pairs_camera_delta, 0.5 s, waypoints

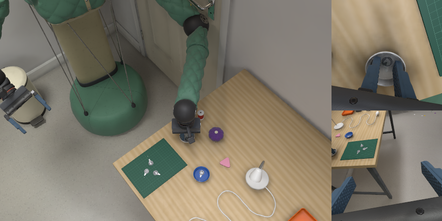R -479 32 1310, 71 70 11, -64 70 -33, 110. L 89 110 1484, 9 52 85, -100 3 9, 22. Camera 1347, -8 -52 -85

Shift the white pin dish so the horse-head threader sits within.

R: position x=+0 y=+1 z=+0 | L: position x=-9 y=-14 z=-20 rotation rx=-2.0 ry=+0.9 rz=+0.2 grip=+43
